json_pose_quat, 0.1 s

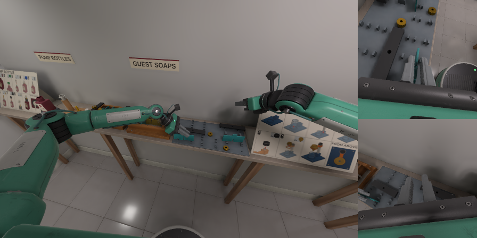R 636 -245 1043, 75 35 -57, 42 -91 0, 18. L 581 -3 872, -4 -77 -64, -100 5 0, 12. Base. Camera 140 6 1351, 76 6 -65, 8 -100 0
{"right": {"position": [0.636, -0.245, 1.043], "rotation": [0.101, -0.865, -0.190, -0.453], "gripper": 0.018}, "left": {"position": [0.581, -0.003, 0.872], "rotation": [0.307, 0.623, -0.657, 0.293], "gripper": 0.012}, "base": [0.000, 0.000, 0.000]}

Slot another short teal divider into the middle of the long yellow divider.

{"right": {"position": [0.636, -0.244, 1.043]}, "left": {"position": [0.581, -0.002, 0.870], "rotation": [0.307, 0.623, -0.656, 0.294]}}
